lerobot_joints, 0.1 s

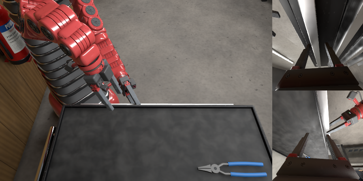R joints -28 19 28 17 45 -37 -18, 717 -141 183, 31 15 -94, -44 90 0, 61. L joints 79 -5 -29 2 65 -11 -79, 735 -56 57, 95 -32 -1, -1 1 -100, 52. Torso joints 757. Camera 1066 -355 745, -46 41 -79, 69 72 -3
{"right_j1.pos": -28.5, "right_j2.pos": 18.9, "right_j3.pos": 28.0, "right_j4.pos": 16.9, "right_j5.pos": 45.1, "right_j6.pos": -37.4, "right_j7.pos": -18.4, "right_grip.pos": 76, "left_j1.pos": 78.5, "left_j2.pos": -5.0, "left_j3.pos": -28.6, "left_j4.pos": 2.1, "left_j5.pos": 64.6, "left_j6.pos": -11.3, "left_j7.pos": -79.5, "left_grip.pos": 65, "t1.pos": 757.0}

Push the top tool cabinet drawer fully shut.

{"right_j1.pos": -28.5, "right_j2.pos": 18.9, "right_j3.pos": 28.0, "right_j4.pos": 16.9, "right_j5.pos": 45.0, "right_j6.pos": -37.4, "right_j7.pos": -18.4, "right_grip.pos": 76, "left_j1.pos": 58.3, "left_j2.pos": -4.3, "left_j3.pos": -29.5, "left_j4.pos": 8.7, "left_j5.pos": 63.3, "left_j6.pos": -12.5, "left_j7.pos": -62.4, "left_grip.pos": 65, "t1.pos": 757.0}
